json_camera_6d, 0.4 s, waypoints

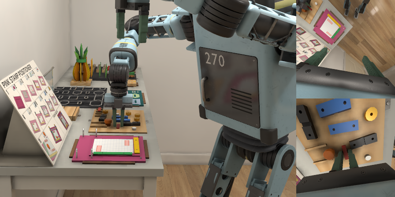R -121 102 1528, -3 97 25, 100 3 4, 17. L -48 -175 1062, -4 97 25, 54 23 -81, 110. Base. Camera 1325, 4 -97 -25
{"right": {"position": [-0.121, 0.102, 1.528], "rotation": [-0.031, -0.251, 0.968, 0.999, 0.025, 0.038], "gripper": 0.017}, "left": {"position": [-0.048, -0.175, 1.062], "rotation": [0.838, -0.107, 0.535, 0.545, 0.229, -0.807], "gripper": 0.110}, "base": [0.000, 0.000, 0.000]}

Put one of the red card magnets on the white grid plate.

{"right": {"position": [-0.121, 0.104, 1.528], "rotation": [-0.030, -0.251, 0.968, 0.999, 0.025, 0.038], "gripper": 0.012}, "left": {"position": [-0.048, -0.175, 1.062], "rotation": [0.838, -0.107, 0.535, 0.545, 0.229, -0.807], "gripper": 0.110}, "base": [0.000, 0.000, 0.000]}
